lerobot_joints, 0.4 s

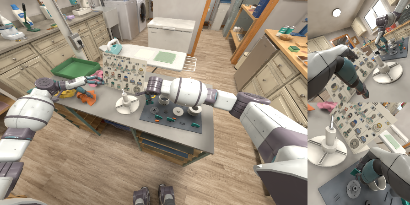R joints 70 36 -76 112 33 -81 67, 634 -29 92, -11 -2 -99, 99 10 -11, 0, tips 22 47 153, 34 66 155, 9 66 154. L joints 40 46 -14 79 117 -69 -75, 717 345 174, 22 -55 -80, -31 74 -59, 119, tips 21 14 152, 30 -130 154, 6 -130 154. Torso joints 533. Base. Head -6 52. Camera 148 -8 702, 61 -7 -79, -11 -99 0
{"right_j1.pos": 69.7, "right_j2.pos": 36.0, "right_j3.pos": -75.6, "right_j4.pos": 111.5, "right_j5.pos": 33.1, "right_j6.pos": -80.7, "right_j7.pos": 66.7, "right_grip.pos": 0, "right_thumb_x.pos": 21.7, "right_thumb_y.pos": 46.6, "right_thumb_z.pos": 152.6, "right_index_x.pos": 33.8, "right_index_y.pos": 66.1, "right_index_z.pos": 154.7, "right_middle_x.pos": 9.0, "right_middle_y.pos": 66.2, "right_middle_z.pos": 154.3, "left_j1.pos": 40.0, "left_j2.pos": 45.8, "left_j3.pos": -14.3, "left_j4.pos": 79.0, "left_j5.pos": 116.9, "left_j6.pos": -69.2, "left_j7.pos": -74.9, "left_grip.pos": 100, "left_thumb_x.pos": 21.4, "left_thumb_y.pos": 13.6, "left_thumb_z.pos": 151.9, "left_index_x.pos": 29.9, "left_index_y.pos": -129.7, "left_index_z.pos": 153.6, "left_middle_x.pos": 5.8, "left_middle_y.pos": -130.2, "left_middle_z.pos": 154.5, "t1.pos": 532.6, "forward.pos": 0.0, "left.pos": 0.0, "turn_left.pos": 0.0, "pan.pos": -6.3, "tilt.pos": 52.3}

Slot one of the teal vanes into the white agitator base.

{"right_j1.pos": 74.5, "right_j2.pos": 23.9, "right_j3.pos": -76.8, "right_j4.pos": 95.2, "right_j5.pos": 40.8, "right_j6.pos": -75.5, "right_j7.pos": 53.1, "right_grip.pos": 0, "right_thumb_x.pos": 24.5, "right_thumb_y.pos": 67.4, "right_thumb_z.pos": 144.4, "right_index_x.pos": 31.2, "right_index_y.pos": 54.9, "right_index_z.pos": 150.4, "right_middle_x.pos": 7.8, "right_middle_y.pos": 55.4, "right_middle_z.pos": 149.0, "left_j1.pos": 39.9, "left_j2.pos": 45.8, "left_j3.pos": -14.2, "left_j4.pos": 78.9, "left_j5.pos": 116.9, "left_j6.pos": -69.2, "left_j7.pos": -75.0, "left_grip.pos": 100, "left_thumb_x.pos": 21.4, "left_thumb_y.pos": 13.5, "left_thumb_z.pos": 151.9, "left_index_x.pos": 29.9, "left_index_y.pos": -129.6, "left_index_z.pos": 153.6, "left_middle_x.pos": 5.8, "left_middle_y.pos": -130.1, "left_middle_z.pos": 154.5, "t1.pos": 532.9, "forward.pos": -0.1, "left.pos": 0.2, "turn_left.pos": 0.0, "pan.pos": -6.2, "tilt.pos": 52.3}
